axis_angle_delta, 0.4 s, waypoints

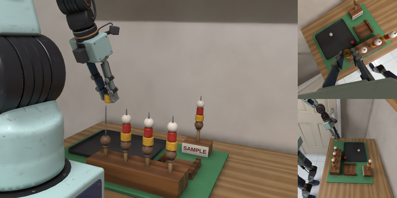R 472 117 1080, 41 -11 -91, -27 -96 -1, 30. Base. Camera -258 -327 1256, 90 39 -22, 40 -92 3

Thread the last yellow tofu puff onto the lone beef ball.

position: -1.7 0.1 0.2; rotation: -0.62 0.67 -0.41 0.7; gripper: 2.7
base: 0.0 0.0 0.0
